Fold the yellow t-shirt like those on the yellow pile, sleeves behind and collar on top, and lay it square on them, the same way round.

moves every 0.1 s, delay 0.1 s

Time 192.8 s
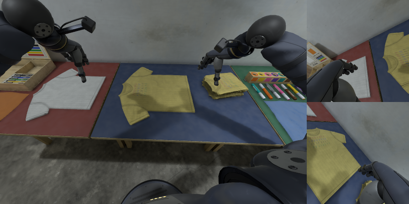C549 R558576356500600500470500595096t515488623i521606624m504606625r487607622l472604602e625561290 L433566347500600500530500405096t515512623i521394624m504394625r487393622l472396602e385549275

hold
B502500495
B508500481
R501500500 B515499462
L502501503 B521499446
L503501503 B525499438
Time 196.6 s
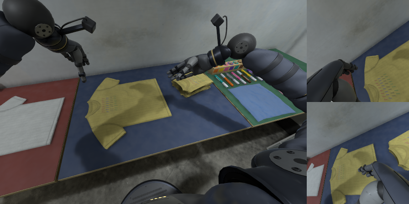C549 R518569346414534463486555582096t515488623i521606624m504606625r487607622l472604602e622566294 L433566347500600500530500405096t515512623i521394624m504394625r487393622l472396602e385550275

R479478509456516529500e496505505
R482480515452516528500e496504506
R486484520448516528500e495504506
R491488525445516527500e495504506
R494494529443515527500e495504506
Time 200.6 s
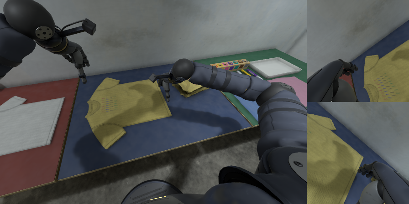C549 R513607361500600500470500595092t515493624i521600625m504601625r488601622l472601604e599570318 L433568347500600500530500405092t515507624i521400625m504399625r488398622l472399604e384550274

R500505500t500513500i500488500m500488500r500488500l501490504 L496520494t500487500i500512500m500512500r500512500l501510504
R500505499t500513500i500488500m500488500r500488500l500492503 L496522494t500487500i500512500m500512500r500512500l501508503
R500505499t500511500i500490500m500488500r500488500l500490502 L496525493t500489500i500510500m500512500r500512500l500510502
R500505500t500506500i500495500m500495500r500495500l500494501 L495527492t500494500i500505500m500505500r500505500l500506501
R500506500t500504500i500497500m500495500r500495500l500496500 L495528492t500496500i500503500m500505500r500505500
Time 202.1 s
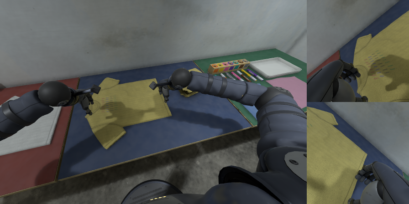C549 R514616361500600500470500595049t515515624i521579625m504579625r488579622l473581609e599574316 L425610335500600500530500405049t515485624i521421625m504421625r488421622l473419609e374571256

R500504500 L496518495
R500503500 L497516495
L498509497
hold
hold
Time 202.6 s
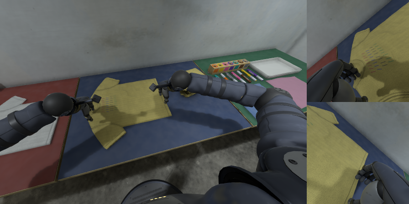C549 R513618361500600500470500595049t515515624i521579625m504579625r488579622l473581609e600575316 L424618333500600500530500405049t515485624i521421625m504421625r488421622l473419609e373574252

hold
R500504499 L501504500501501500500
R500507497501500500500 L501508500
R500511495501501500500 L500511499501501500500
R500512495501502500500 L500512499501502500500
R500512494 L500512499501502501500e499501497
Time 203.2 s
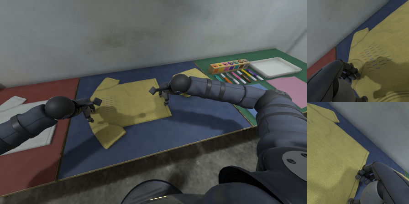C549 R513621359500600501471499596049t515515624i521579625m504579625r488579622l473581609e600576315 L424621333500600501529501404049t515485624i521421625m504421625r488421622l473419609e373576251

R500512494501501500500 L501512500501502501500
R500511495501501500500 L501511500
R500509496501501500500 L501509499501501500500
R500505498 L500505500
hold
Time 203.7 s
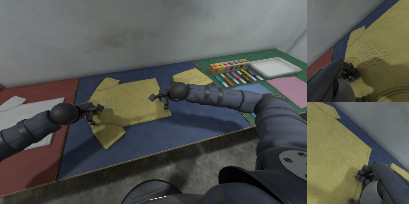C549 R513627357500600503473497596049t515515624i521579625m504579625r488579622l473581609e600579314 L424627332499600503526503403049t515485624i521421625m504421625r488421622l473419609e373578250

L500500500
R500500500
hold
L500501500
R500501500 L500502500
L500503500
L500503500
L500504500
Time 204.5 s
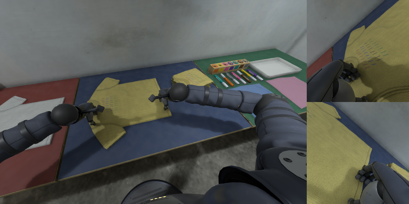C549 R513627357500600503473497596049t515515624i521579625m504579625r488579622l473581609e600580314 L424628333499600503526503403049t515485624i521421625m504421625r488421622l473419609e373578250

R500501500 L500504500
L500505499
hold
R500501500
R500502500 L499504500
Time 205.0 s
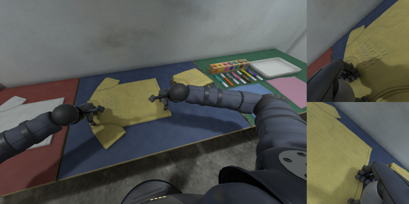C549 R513628357500600503473497596049t515515624i521579625m504579625r488579622l473581609e600580314 L424628333499600503526503403049t515485624i521421625m504421625r488421622l473419609e373578250

hold
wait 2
R499501501
R499502501
Lt501499501
R500503500
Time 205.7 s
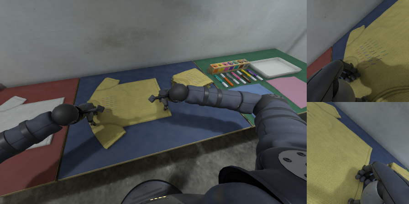C549 R513628357500600503473497596049t515515624i521579625m504579625r488579622l473581609e599580314 L424628333499600503526503403049t515485624i521421625m504421625r488421622l473419609e373578250

hold
R500504500 L500504499
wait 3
R500505501
Rt501500501 Lt501501500
hold
hold
L500504500499500500500
R501504500499501500500t501501500 L500504501498499500500t501501500
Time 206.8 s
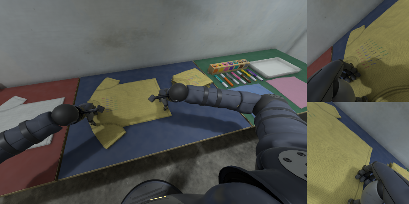C549 R513628357500600502473498596049t514514625i521579625m504579625r488579622l473581609e599580314 L424628333499600503526503403048t515484625i521421625m504421625r488421622l473419609e373578250

R501504500498501499500 L500504501498499499500
R500504501498500499500 L500504501498500499500
R500503500498500500500 L499504500498500500500t501502500
R500503500t501501500
hold
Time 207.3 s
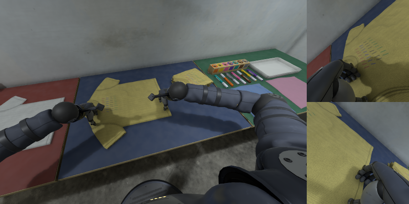C549 R513628357500600499474501596049t515515625i521579625m504579625r488579622l473581609e599580315 L424628333500600499526499404049t515485624i521422625m504421625r488421622l473419609e374578251

R500504500
Li500499500
L500505500
Lt501500499
hold
Lt501500500m500499501
hold
Rt501500499m500499501 Li500498500
Rt500505500i500495500m500495501r500495500l500493500 Lt500495500i500504500m500505500r500505500l500506500
Rm500495500
Ri500495500m500495500r500495500l500494500 Li500505500r500505500l500506500
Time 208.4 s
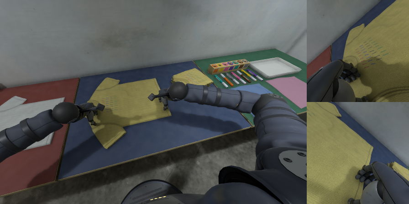C549 R513628357500600500474500596047t515516624i521578625m504578625r488578622l472580609e599580315 L424628333500600500527500404048t516485624i521422625m504422625r488421622l472420609e374578251

Rt500504500i500495500m500495500r500495500l500494500 L500504499t500496500i500504500m500504500r500505500l500506500
R501503500t500505500i500495500m500495500r500495500l500494500 Lt500496500i500504500m500504500r500505500l500506500
Ri500495500m500495500r500495500l500494500 Li500504500m500504500r500505500l500506500
Rt500505500i500495500m500495500r500495500l500495500 Lt500496500i500504500m500504500r500505500l500505500
Rt500506500i500495500m500495500r500495500l500495500 Lt500496500i500504500m500504500r500505500l500505500
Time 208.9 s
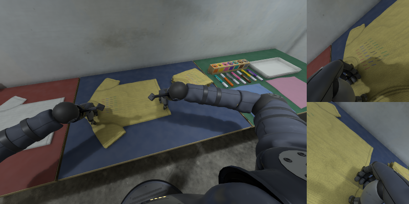C549 R513628357500600499474501596034t515521625i521571625m504571625r488570622l472569609e599580315 L424628333500600500527500404037t515480624i521428625m504428625r488430622l472430609e374578251

Ri500495500m500495500r500495500l500495500 L499504499t500496500i500504500m500504500r500505500l500505500
Rt500506500i500495500m500495500r500495500l500495500 Lt500496500i500504500m500504500r500505500l500505500
Rt500506499i500495500m500495500r500495500l500496500 Lt499495500i500504500m500504500r500505500l500505500
Rt500507499i500495500m500495500r500495500l500496500 Li500504500m500504500r500505500l500504500
R500503500t500506500i500494500m500495500r500495500l500496500 Lt499495500i500504500m500504500r500505500l500504500
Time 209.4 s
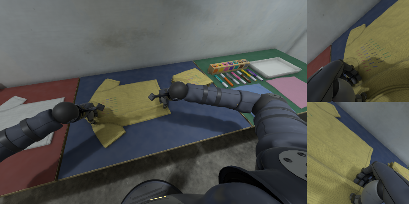C549 R513628357500600499474501596021t515527625i521564626m504563625r488562622l472562609e599580315 L424628333500600500527500404028t516476624i521433625m504434625r488437622l472438609e374578251

Ri500494500m500495500r500495500l500496500 Lt500495500i500504500m500504500r500505500l500505500
Rt500504500i500494500m500495500r500494500l500496500 Lt500495500i500504500m500504500r500505500
Rt500506500i500494500m500495500r500494500l501496500 Lt500494500i500504500m500504500r500505500l500505500
Rt500507500i500494500m500495500r500494500l501495500 Lt500494500i500504500m500504500r500505500l500505500
Rt500507499i500493499m500495500r500494500l500495500 Lt500494500i500504500m500504500r500505500l501505500
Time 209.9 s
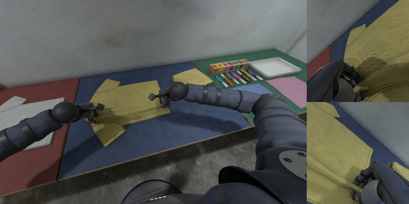C549 R513628357500600499474501596008t515533625i521556626m504556625r488554622l472556609e599580315 L424628333500600499527499404017t515471625i521439625m504439625r488445622l472444609e374578251

Rt500508499i500492498m500494500r500495500l500496500 L499504500t500493499i500504500m500504500r500506500l501505500
Rt500505499m500494500l500496500 Lt500493499i500504500m500504500r500505500
Rt500504499i500495499m500494499 L499503500t500494499i500504500m500504500
R501504500t502518494i499490496m500495497 Lt500495500i500504500m500504500
Rt503532486i498483493m501492495 L500504500t500495500i500505500m500505500
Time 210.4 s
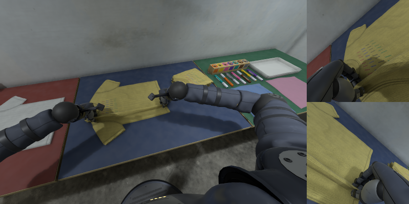C549 R513628357500600499474501596001t515535626i522552626m504550626r488548622l472549609e599580315 L424628333500600499527499404004t515463624i521444625m504445625r488452622l473451609e374578251

Rt505543478i497477489m501490494 Lt500494500i500505500m500505500
R501503500 Lt500498499i500506499m500506499
Rm501489494 Li500507498m500501499
Ri498476488 L499504499t501481493i499510496m500505497
Rt505540478m503489494 Lt503467487i498516493m501508496
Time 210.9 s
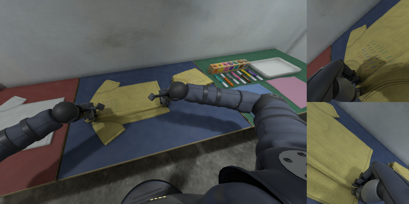C549 R513628357500600499474501596000t515539625i521552626m502550625r488547622l472549609e599580315 L424628333500600500527500404002t515465625i521448626m504448626r488453622l473451609e374578251

Ri497475488 Lt505457478i498521489m501512494
hold
L499504500
Rt505540478
hold
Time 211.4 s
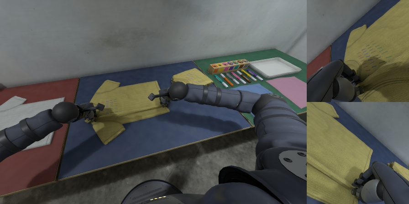C549 R513628357500600499474501596000t515539625i522552626m502550625r488547622l472549609e599580315 L424628333500600499527499404000t515462625i520447626m504448626r488453622l473451609e374578251

hold
hold
hold
hold
hold
L499503500
hold
R501504500
hold
R501503500 L500504500
hold
hold
hold
L499503500
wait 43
R500500501 L499500501
R500496502501500499500 L499496501500500500500
R500492503 L498491503501500500500
R500488503502500500500 L498487503
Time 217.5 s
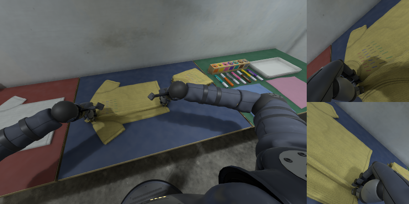C549 R513627357501600500474500596000t515539625i522552626m502550625r488547622l472549609e599580314 L424627333500600499527499404000t515462625i521447626m504448626r488453622l473451609e374578251

R500486503502500501500 L499486503502500500500
R500486503 L499486503
R500485504501500500500 L498485503501500501500
R499485504502500500500 L498485503502500501500
R499486503 L499486503
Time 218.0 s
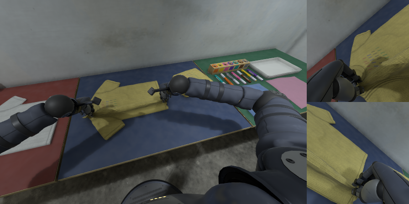C549 R513619359500600503474497596000t515539625i522552626m502550625r488547622l472549609e599577315 L423619335499600502527502404000t515462625i521446626m504448626r488453622l473451609e373575251

R500488502502500501500 L499488502501500500500
R500489503 L499489502501500500500
R500491503 L499491502
R500495501 L499495502
R500499500
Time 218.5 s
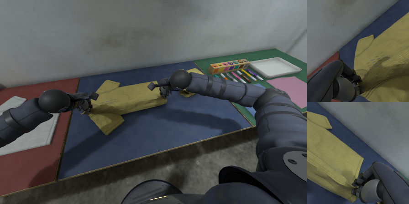C549 R513614361499600505474495596000t515539625i522552626m502550625r488547622l472549609e599576316 L423614336499600504527504404000t515462625i521446626m504448626r488453622l473451609e373573252

L500500500
hold
R500499500 L500499500
R500496502501500500500 L499497502501500501500
R499493504 L499493504
R499491506501500500500 L498491505501500500500
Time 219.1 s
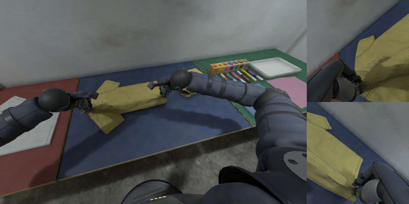C549 R513612361499600506474494596000t515539625i522552626m502550625r488547622l472549609e598575316 L422613337498600505527505404000t515462625i521446626m504448626r488453622l473451609e373573253

R498489507502500500500 L498489506502500500500
R498488508 L498488507
R498487508502500501500 L498486508502500501500
R498486509502500501500 L497486509502500501500e500491505
R497485509502500501500e496491505 L497485510502500501500
